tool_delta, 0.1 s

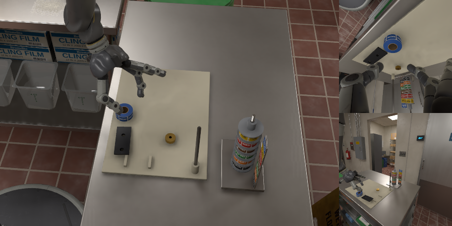R -110 1044 885, 42 84 -35, 70 -6 72, 63, tips 0 -44 176, 30 125 157, 0 42 178, -30 124 157. Base. Camera 1137, 1 78 62, 100 -1 0

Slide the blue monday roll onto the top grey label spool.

R525493502500500501501t500499500i500500500m500501500r500500500 B500500500
